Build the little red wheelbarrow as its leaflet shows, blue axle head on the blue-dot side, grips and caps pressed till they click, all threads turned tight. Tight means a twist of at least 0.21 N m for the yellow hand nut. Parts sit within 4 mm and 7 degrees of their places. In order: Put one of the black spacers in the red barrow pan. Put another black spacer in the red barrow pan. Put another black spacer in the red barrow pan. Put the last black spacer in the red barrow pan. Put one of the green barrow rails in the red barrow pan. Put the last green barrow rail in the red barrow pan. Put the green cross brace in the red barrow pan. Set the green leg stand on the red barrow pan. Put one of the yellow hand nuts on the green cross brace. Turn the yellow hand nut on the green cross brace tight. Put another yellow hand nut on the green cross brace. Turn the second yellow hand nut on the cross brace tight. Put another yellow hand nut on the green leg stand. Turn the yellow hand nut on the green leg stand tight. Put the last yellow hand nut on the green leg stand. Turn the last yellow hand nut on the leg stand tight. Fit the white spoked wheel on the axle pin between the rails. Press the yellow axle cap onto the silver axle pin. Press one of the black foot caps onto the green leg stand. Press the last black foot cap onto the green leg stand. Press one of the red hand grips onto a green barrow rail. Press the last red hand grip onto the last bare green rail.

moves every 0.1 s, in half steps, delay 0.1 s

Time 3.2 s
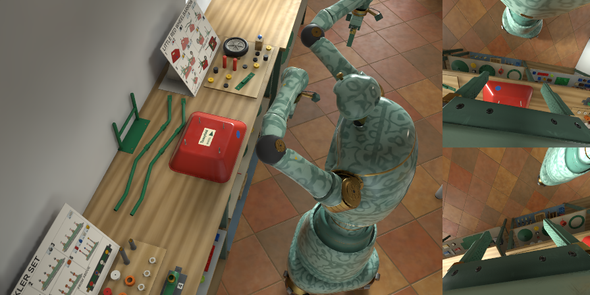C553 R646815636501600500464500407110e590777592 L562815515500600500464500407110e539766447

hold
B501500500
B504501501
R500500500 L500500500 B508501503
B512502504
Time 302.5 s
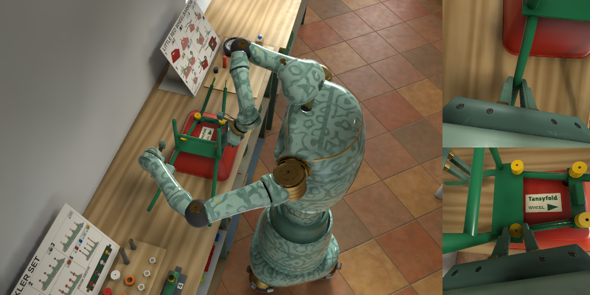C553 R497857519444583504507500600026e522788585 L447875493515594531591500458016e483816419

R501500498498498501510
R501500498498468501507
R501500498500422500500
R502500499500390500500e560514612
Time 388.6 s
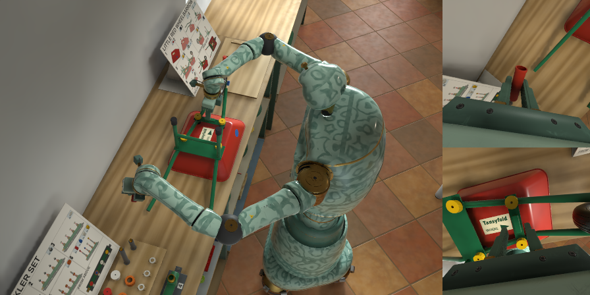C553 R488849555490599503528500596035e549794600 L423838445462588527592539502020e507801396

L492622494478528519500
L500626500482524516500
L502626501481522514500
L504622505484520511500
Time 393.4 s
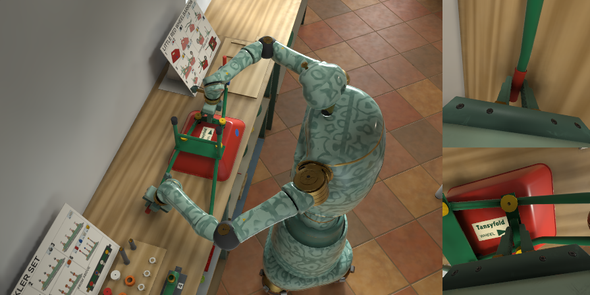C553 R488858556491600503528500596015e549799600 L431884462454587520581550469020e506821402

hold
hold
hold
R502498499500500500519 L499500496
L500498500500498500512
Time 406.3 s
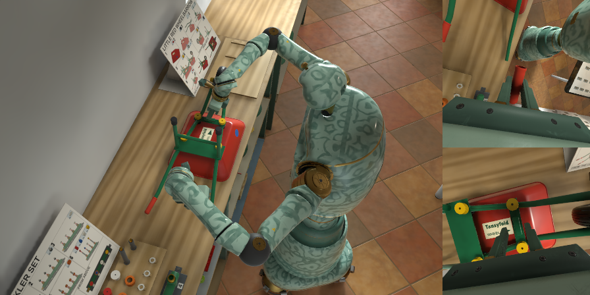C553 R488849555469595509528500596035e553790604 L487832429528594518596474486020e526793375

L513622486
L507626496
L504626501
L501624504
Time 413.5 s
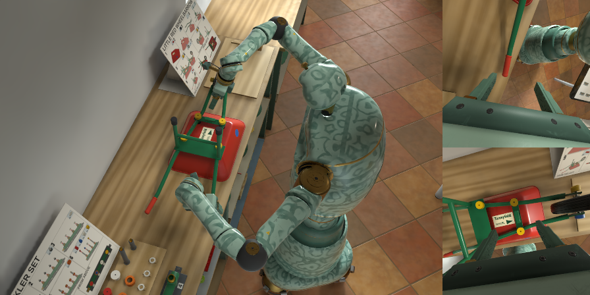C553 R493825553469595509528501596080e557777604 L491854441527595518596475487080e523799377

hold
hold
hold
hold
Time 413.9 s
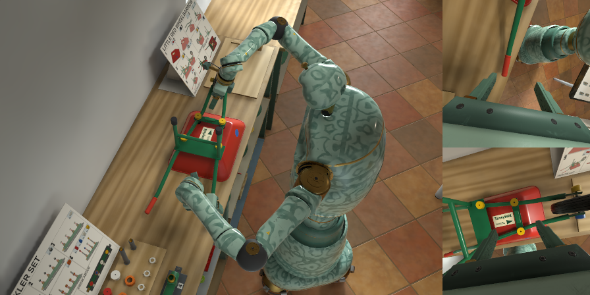C553 R493825553469595509528501596080e557777604 L491854441528595517596474487080e523799377

hold
hold
hold
hold
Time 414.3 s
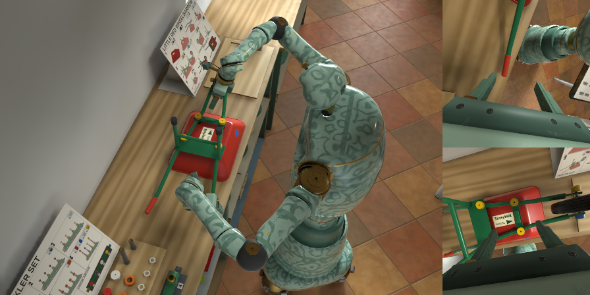C553 R493825553469595509528501596080e557777604 L491854441528594517596474487080e523799377

hold
hold
hold
hold
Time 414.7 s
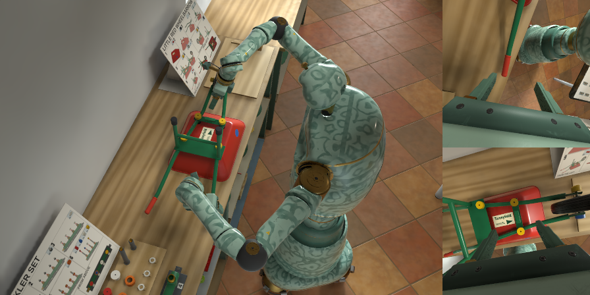C553 R493825553469595509528501596080e557777604 L491854441528594517596474487080e523799377

done
